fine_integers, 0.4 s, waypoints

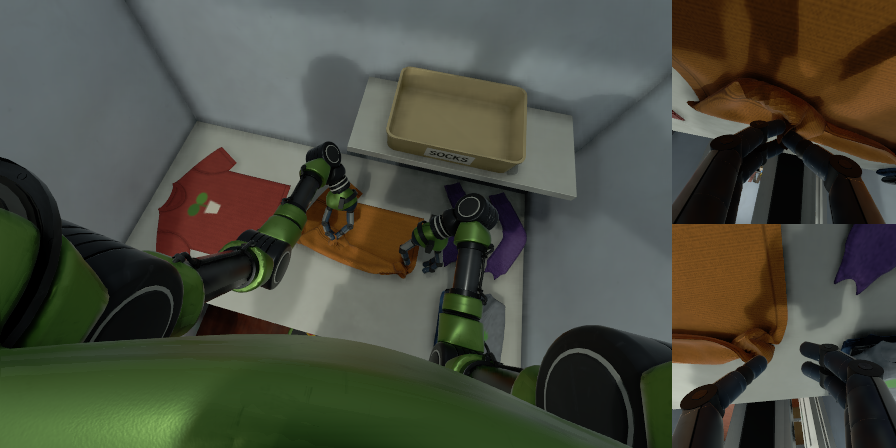R 360 -173 70, -37 3 -93, -9 -100 1, 34, tips 0 -26 145, 12 25 147, -12 25 146. L 413 75 47, -67 5 -74, 3 -100 -9, 0, tips 0 7 145, 12 -7 147, -12 -6 146. Base. Camera 91 11 891, 39 7 -92, 19 -98 0
36025,-17253,7036,-30740,1479,5850,3444,0,-2641,14532,1152,2486,14655,-1151,2539,14640,41332,7544,4691,-28638,-992,10941,0,0,653,14496,1151,-683,14677,-1152,-577,14596,0,0,0

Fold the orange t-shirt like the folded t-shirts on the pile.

36238,-17799,8346,-31254,1180,2476,3449,0,-2709,14537,1152,2555,14610,-1151,2564,14664,41335,7545,4692,-28642,-986,10935,52,0,-2177,12690,1151,1698,13408,-1152,1581,13404,0,0,0
